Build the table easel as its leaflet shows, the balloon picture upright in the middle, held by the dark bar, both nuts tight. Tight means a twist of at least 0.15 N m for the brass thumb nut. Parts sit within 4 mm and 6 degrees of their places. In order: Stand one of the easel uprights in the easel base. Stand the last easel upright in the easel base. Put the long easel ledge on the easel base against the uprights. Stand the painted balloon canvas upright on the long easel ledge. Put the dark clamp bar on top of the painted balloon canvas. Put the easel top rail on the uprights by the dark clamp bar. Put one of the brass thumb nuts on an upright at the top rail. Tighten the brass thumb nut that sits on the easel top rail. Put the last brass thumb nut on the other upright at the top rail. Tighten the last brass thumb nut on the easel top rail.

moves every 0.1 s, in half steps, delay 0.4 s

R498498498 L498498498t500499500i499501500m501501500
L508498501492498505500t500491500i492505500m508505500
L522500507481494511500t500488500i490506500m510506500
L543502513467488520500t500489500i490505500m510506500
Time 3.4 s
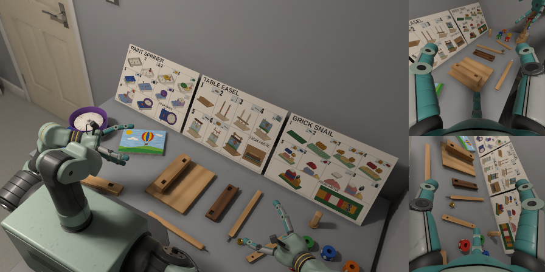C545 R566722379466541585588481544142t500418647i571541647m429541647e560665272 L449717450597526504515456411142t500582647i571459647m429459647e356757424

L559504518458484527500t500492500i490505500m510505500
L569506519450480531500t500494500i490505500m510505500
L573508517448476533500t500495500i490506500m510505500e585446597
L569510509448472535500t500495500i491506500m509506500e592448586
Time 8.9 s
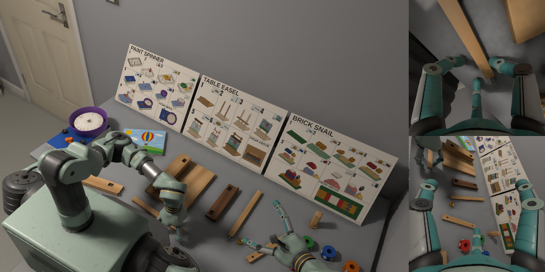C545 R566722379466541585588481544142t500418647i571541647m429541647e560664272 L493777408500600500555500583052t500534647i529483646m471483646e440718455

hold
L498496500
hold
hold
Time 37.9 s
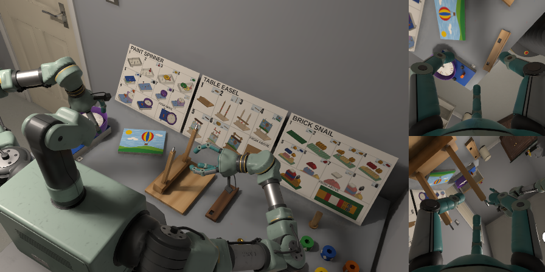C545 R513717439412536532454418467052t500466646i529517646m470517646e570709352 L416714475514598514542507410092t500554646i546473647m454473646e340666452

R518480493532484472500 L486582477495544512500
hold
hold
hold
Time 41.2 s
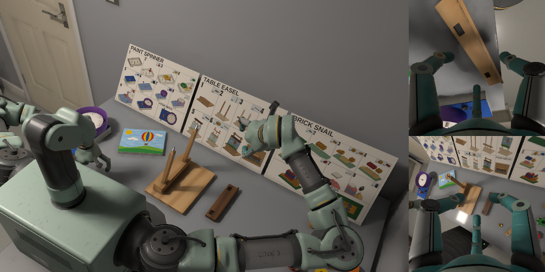C545 R551677430490573567570553453052t500466646i529517646m470517646e583665333 L410765464500600500466500406092t500554646i546473647m454473646e344683453

R526440472512478437500
R526440472510478437500
R526438472508480435500
R524440472506482437500
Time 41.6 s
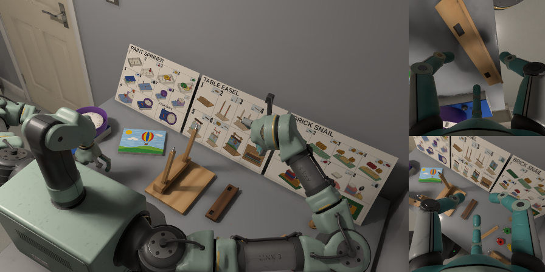C545 R557668427505567574591528468052t500466646i529517646m470517646e583660328 L410765464500600500466500406092t500554646i546473647m454473646e344683453

R522448474504486444500
R517458479503490456500
R509474487502494472500
hold
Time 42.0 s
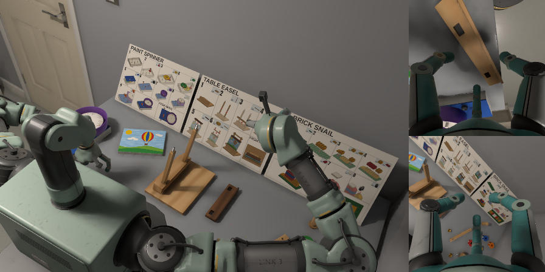C545 R562658423520559578598494480052t500466646i529517646m470517646e583655324 L410765464500600500466500406092t500554646i546473647m454473646e344683453

hold
R500496498
hold
hold
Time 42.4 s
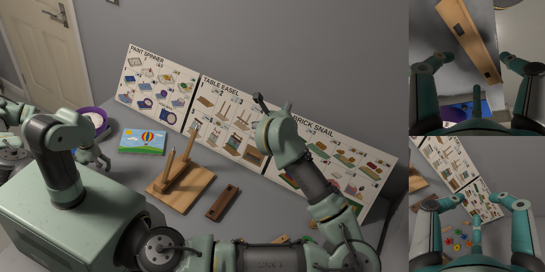C545 R564652420527553580595474485052t500466646i529517646m470517646e582654321 L410765464500600500466500406092t500554646i546473647m454473646e344683453

hold
hold
L498498500
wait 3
L500522500
L502546500500500498500
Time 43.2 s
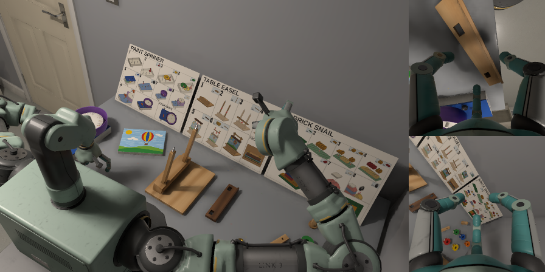C545 R564652420527553581595474485052t500466646i529517646m470517646e582654321 L410766464500600500466500406092t500554646i546473647m454473646e344683453

L502560500
L502554500
L502546500
L500540498
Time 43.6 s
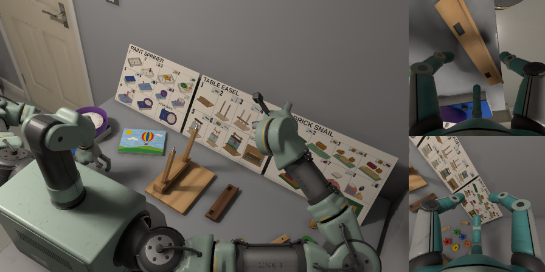C545 R564652420527553581595474485052t500466646i529517646m470517646e582654321 L410769464500600500466500406092t500554646i546473647m454473646e345685453

R498498496 L500526498
hold
hold
hold
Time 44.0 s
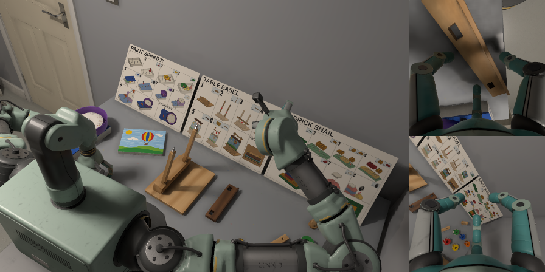C545 R564652421527553580595474485052t500466646i529517646m470517646e582654321 L410778464500600500466500406092t500554646i546473647m454473646e347689453

Lt500495500i496502500m504502500
Lt500488500i490506500m511506500
Lt500488500i490506500
Lt500488500i490506500m510506500
Lt500488500i490506500m510506500
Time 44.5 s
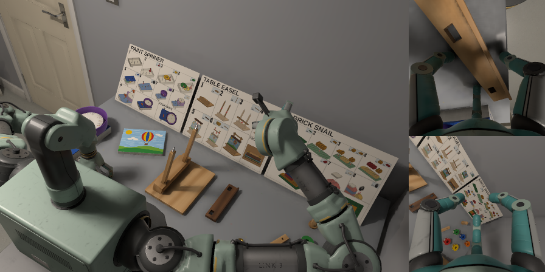C545 R564652420527553581595474485052t500466646i529517646m470517646e582654321 L410779464500600500466500406091t500553646i546473647m454473646e347690453

Lt500501500i490506500m510506500
Li501500500m510507500
Lt500499500i500502500m507506500
Lt500487498i494505498m503503498
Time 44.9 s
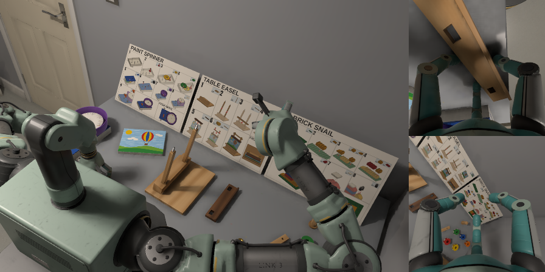C545 R564652420527553581595474485052t500466646i529517646m470517646e582654321 L410779464500600500466500406065t500540647i535479647m466479647e347690453

Lt500479495i482511494m509507495
Lt500475493i478514491m515512492
Lt500478493i483515492m515515492
Li492515495m511516494
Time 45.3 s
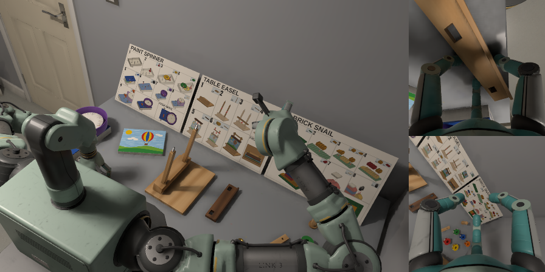C545 R564652420527553581595474485052t500466646i529517646m470517646e582654321 L410779464500600500466500406059t500542647i532481647m473482647e347690453

L500488498t500479494i499515497m505515496
L500472498t500479494i492512495m509512495
L500450498500498500500
L504432502500494500500
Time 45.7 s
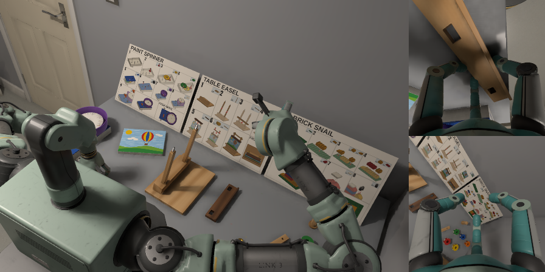C545 R564652420527553581595474485052t500466646i529517646m470517646e582654321 L410779464500600500466500406045t500540647i518482643m481482643e347690453

L513416507500482502500
L529402514498462502500
L541396517498446502500
L550396523498436502500
